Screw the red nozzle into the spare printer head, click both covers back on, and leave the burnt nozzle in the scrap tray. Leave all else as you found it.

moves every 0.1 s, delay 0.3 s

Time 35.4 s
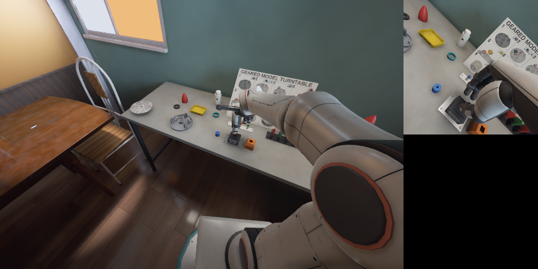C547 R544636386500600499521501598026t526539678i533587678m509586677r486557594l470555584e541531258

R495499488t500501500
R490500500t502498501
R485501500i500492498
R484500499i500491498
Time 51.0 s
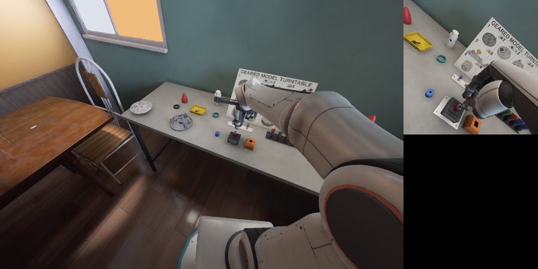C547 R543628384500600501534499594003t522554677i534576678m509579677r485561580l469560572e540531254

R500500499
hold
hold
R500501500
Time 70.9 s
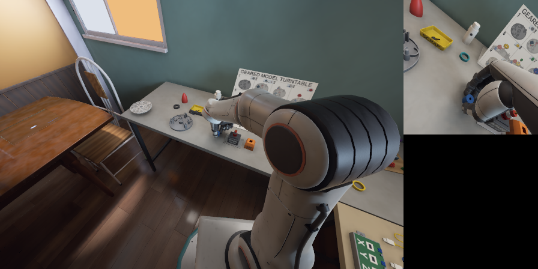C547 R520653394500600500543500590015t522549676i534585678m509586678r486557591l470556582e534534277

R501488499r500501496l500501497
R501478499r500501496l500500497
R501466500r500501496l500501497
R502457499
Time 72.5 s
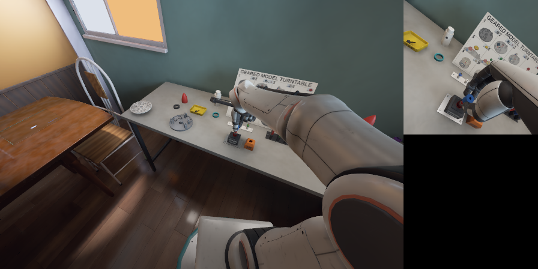C547 R542629382500600501543499590015t521549676i534585678m509585678r486561579l469559572e540531252

R501500500
R501501500501500501500
R501503500
R501504499501500501500
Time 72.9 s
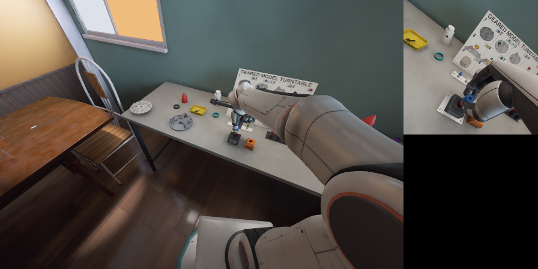C547 R542630382500600501543499590015t521549676i534585678m509585678r485561579l469559572e541531253

R501505499
R501504499
R500505500
R500505500
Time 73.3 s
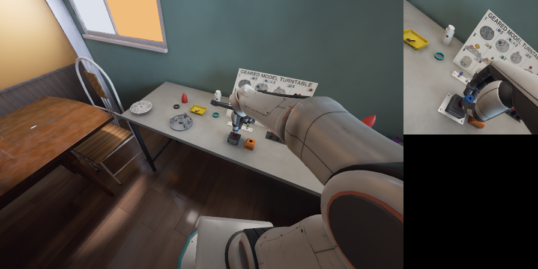C547 R542632382499600502543498590015t521549676i534585678m509585678r485561579l469559572e540531253

R500505499
R501504499t502521493i497489496
R501504500
R500505500
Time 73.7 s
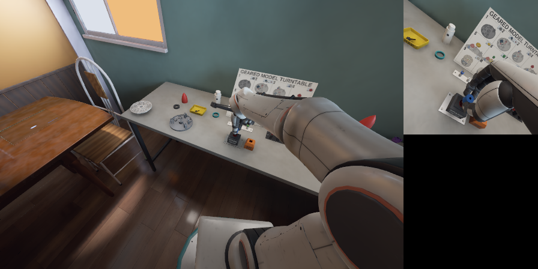C547 R542635382499600502543498590015t521549676i534585678m509585678r485561579l469559572e540531254

R500504499
hold
hold
R501501500t503526491i498486495m499488495
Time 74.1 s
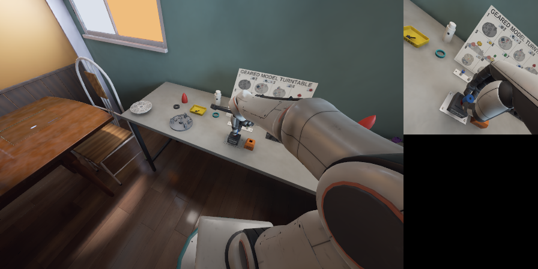C547 R542637382499600502543499590015t521549676i533585678m509585678r485561579l469559572e540531255

R501502500t504540483i497479492m499481492r500500501l500500501
R500505499t505543480i496477491m499480490
R500507499t505544480m499479490r500501500
R500509499i496477491r500500499l501500500
R501511499
R501513499
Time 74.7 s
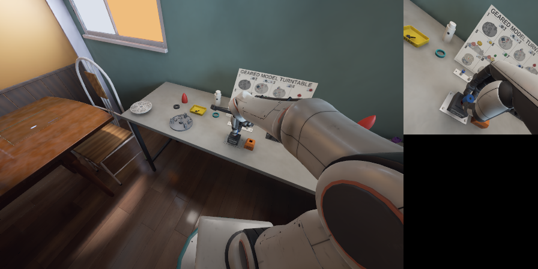C547 R542637383499600503543498590013t521550676i533584678m508585677r486561580l469559573e540531255

R500515499t506544479i496479491
R501516499
R501516500
hold
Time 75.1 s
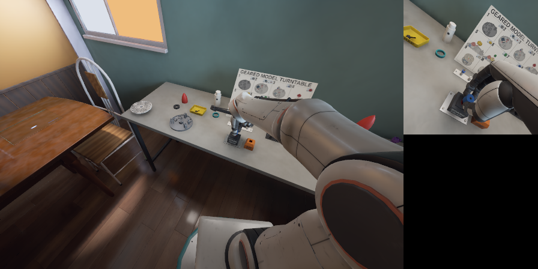C547 R542638383499600503543497590012t521550676i534583677m508584677r486561580l469559573e540531256

hold
R501508499
R501502499t504534487i496486495m500485494
R501501500t501512497i498495499m500494498
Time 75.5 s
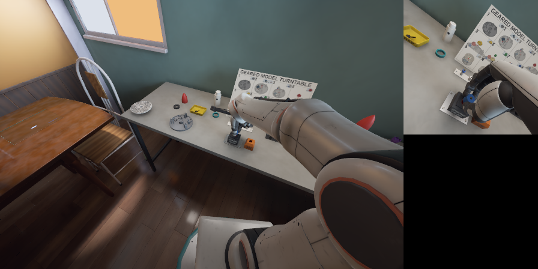C547 R542638383499600504543497590012t521549676i535581677m507584676r486561580l469559573e540531256

R501501500t500499500i500499500m500500499
Rt500499500i500500499m500501500
R500501499t500499499i500501499m500502499
Rt500499499i500502499m500502500
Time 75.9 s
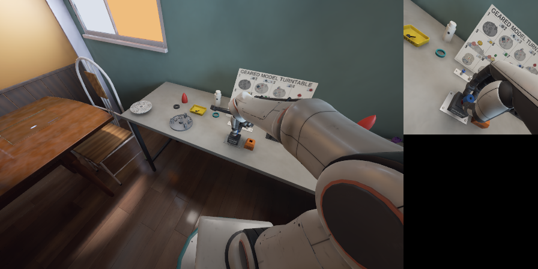C547 R542637383499600503543498590014t521548676i535583678m507584677r486561580l469559573e540531255

Rt500494499i500506500m500506500r500499502l500499502
Rt500487500i500514501m501514501r500500505l500500504
Rt500489501i499514501m501513501r500498505l500498504
Rt500494501i499508501m501506501r500497509l501497508
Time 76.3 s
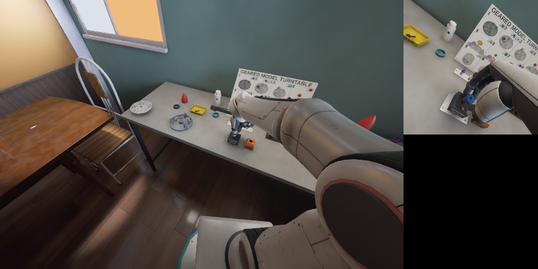C547 R542638382499600502543498590019t521546676i535585677m507587676r486561580l469559573e540531255

Rl501498506
R501495500i499499500r500499507l500501504
R501486500r500500503l501500502
R506479497t500495500i499505500m500505500r500500503l501500502
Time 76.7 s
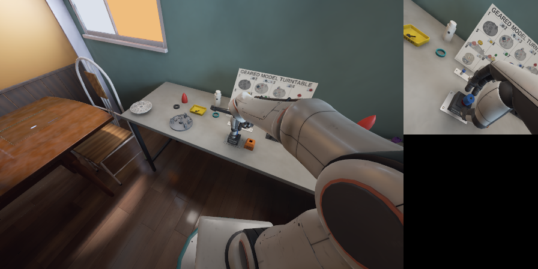C547 R542638382499600502543498590043t521534676i534599678m508599678r486558588l469556580e540531255

R516477492499501499500t500493500i500507500m500507500l501499502
R526485487499503499500
R533500484498504500500
R534514484498504500500
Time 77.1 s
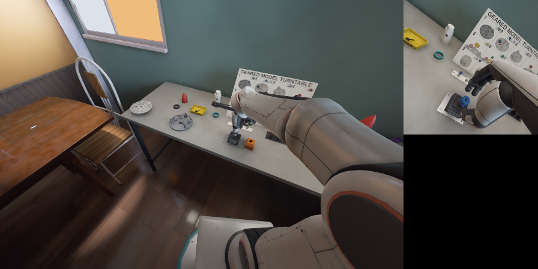C547 R545630381500600502544498590050t521531676i533602678m508602678r486557594l470556584e541531251

R528523487
R519523490
R512518494
R507511497
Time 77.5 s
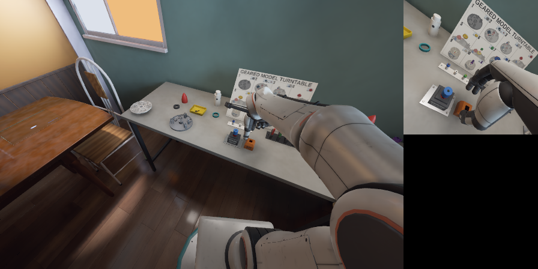C547 R557633376499600500548500588056t521528676i534605678m508605678r486557594l470556584e540532248

hold
hold
hold
hold
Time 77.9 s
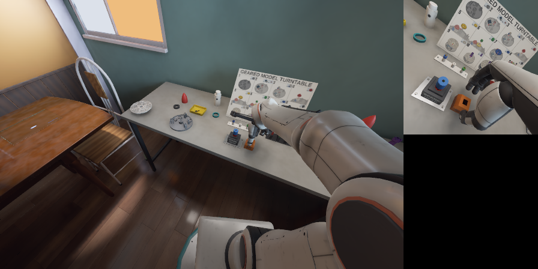C547 R562640373499600500548500588056t521528676i534605678m508605678r486557594l470556584e540532249

R500507499
R500514499t501503500i500498500m500498500
R501518499t501506500i500495500m500495500
R501517500
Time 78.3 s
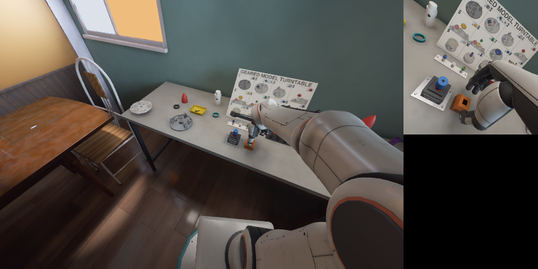C547 R562640374500600500548500588056t521528676i534605678m508605678r486557594l470556584e540532249

R500516499t500504500i500496500m500495500
R500512499t500503500i500496500m500495500
Rt500503500i500496500
Rt500503500i500496500m501495500
